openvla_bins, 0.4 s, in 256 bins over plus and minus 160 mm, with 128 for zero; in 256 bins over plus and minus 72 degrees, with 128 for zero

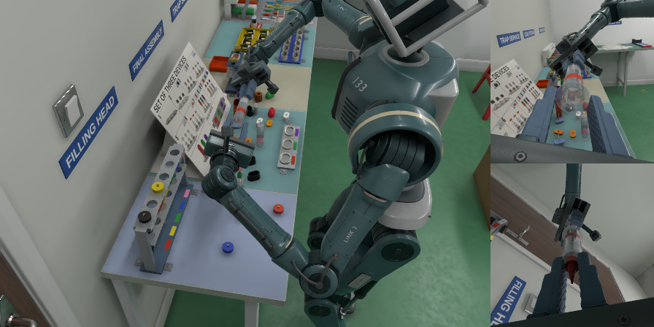R 1 -184 1165, -16 68 -72, 79 -35 -50, 14. L -22 -99 1073, 17 -67 72, 94 33 8, 34. Base. Camera 991, 0 -73 -69

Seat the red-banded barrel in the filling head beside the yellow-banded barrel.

128 128 128 116 180 73 21 128 128 128 140 77 183 61 128 128 128
